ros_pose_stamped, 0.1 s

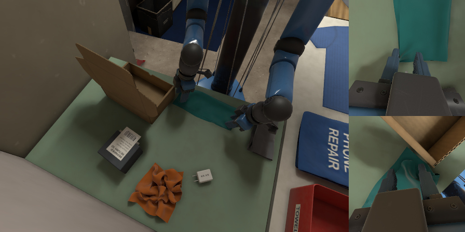R 481 -108 61, 11 -11 -99, -71 -71 0, 44. L 508 134 57, -11 -39 -91, -96 26 0, 30. Base. Camera 889 78 702, -41 -23 -88, -45 89 -2
right_pose: {position: {x: 0.4811, y: -0.1083, z: 0.0606}, orientation: {x: 0.921, y: -0.382, z: 0.073, w: 0.031}}
right_gripper: {position: 0.0436}
left_pose: {position: {x: 0.5085, y: 0.1340, z: 0.0571}, orientation: {x: 0.594, y: -0.777, z: 0.126, w: 0.165}}
left_gripper: {position: 0.0301}
base: {forward: 0.0000, left: 0.0000, turn_left: 0.000}

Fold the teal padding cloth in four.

right_pose: {position: {x: 0.4776, y: -0.1055, z: 0.0722}, orientation: {x: 0.943, y: -0.321, z: 0.081, w: 0.026}}
left_pose: {position: {x: 0.5051, y: 0.1365, z: 0.0659}, orientation: {x: 0.604, y: -0.775, z: 0.114, w: 0.147}}
base: {forward: 0.0000, left: -0.0001, turn_left: 0.000}
